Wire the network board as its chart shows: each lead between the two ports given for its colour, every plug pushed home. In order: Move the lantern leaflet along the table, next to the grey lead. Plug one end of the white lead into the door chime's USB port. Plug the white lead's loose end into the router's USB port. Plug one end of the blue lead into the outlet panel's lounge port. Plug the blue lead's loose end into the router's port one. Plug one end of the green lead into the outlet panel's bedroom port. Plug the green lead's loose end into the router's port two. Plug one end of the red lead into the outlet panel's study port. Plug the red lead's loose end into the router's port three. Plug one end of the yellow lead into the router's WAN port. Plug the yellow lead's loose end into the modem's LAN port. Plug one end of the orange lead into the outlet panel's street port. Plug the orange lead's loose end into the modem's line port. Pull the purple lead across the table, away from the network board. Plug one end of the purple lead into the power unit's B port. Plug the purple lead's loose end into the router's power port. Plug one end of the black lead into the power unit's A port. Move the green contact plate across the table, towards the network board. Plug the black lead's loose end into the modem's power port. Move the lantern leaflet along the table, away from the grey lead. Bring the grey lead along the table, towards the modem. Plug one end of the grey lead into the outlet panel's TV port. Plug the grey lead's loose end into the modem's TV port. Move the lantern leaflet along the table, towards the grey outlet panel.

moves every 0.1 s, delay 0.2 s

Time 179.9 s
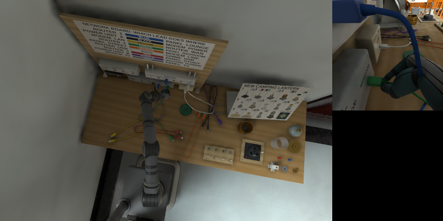C578 R507821352518572567588519457000t509534602i514545606m505538553e484767255

R502499501500500500500t504504499i502487495m500500502
R503499501t504494501i500502499m500499506
R502499500t503488502i499512499m500499505
R500496494t504487502i499514500m500499506
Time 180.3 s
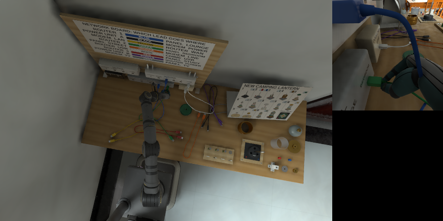C578 R507821352518572567588519457000t509534602i514545606m505538553e484766255

R497492484t504486503i499514500m500500504
R494488470t505488502i500506500m500499503e500455482
R493486458t501496500i500501500m500500502
R492486451t500501500
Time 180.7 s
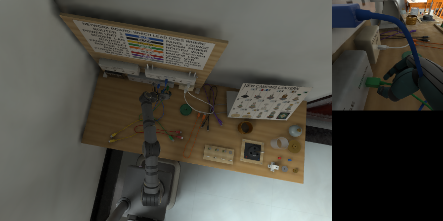C578 R507820350518572567588519457012t512523604i513557605m505536561e484762254

R493488452t499503500i500498501
R495492465i500499500
R498496481
hold
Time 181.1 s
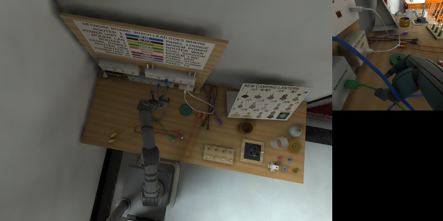C578 R504816336518571568588519457015t513520605i513559605m505536562e484745245

hold
hold
R496499479t500499500i500501500
R492498458
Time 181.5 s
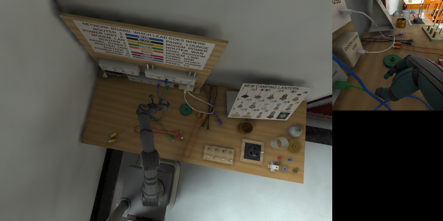C578 R504815331518572567588519457014t513521605i513558605m505536562e484741242

R489495440
R489493435
R490484439
R490473445
